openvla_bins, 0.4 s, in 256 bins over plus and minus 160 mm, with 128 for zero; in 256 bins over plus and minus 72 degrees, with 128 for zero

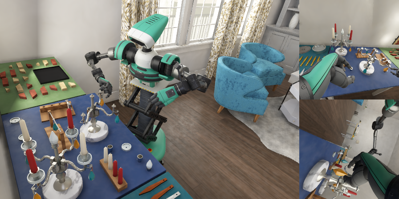R -303 -22 1372, -15 77 -62, 99 12 -10, 15, tips 15 26 124, 15 68 125, 7 43 74, -10 40 66, -22 39 60. L 14 1 1047, -56 31 77, 70 -32 64, 14, tips 15 -26 124, 16 -68 126, 6 -43 74, -10 -40 66, -21 -39 59. Base. Camera 891, 9 -85 -52

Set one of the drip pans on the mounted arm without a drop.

128 127 129 128 128 128 41 128 128 128 128 128 128 128 128 128 128 128 128 128 128 128 128 128 128 128 128 128 40 128 128 128 128 128 128 128 128 128 128 128 128 128 128 128 128 128 128
